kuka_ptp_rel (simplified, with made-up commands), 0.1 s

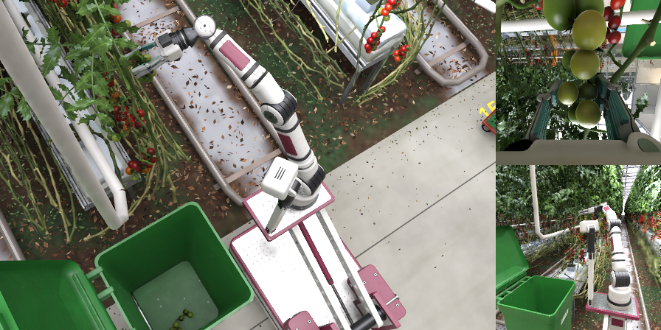R joints -21 24 -1 47 68 70 -63, 826 419 1454, 10 97 -23, -99 11 2, 53. Torso joints 324. Camera -25 703 2789, 26 -28 -92, -54 -83 10

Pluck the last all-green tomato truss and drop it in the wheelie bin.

PTP_REL {A1 -0.12, A2 -0.87, A3 0.13, A4 1.42, A5 0.04, A6 -0.41, A7 -0.44}
GRIP(46.2)
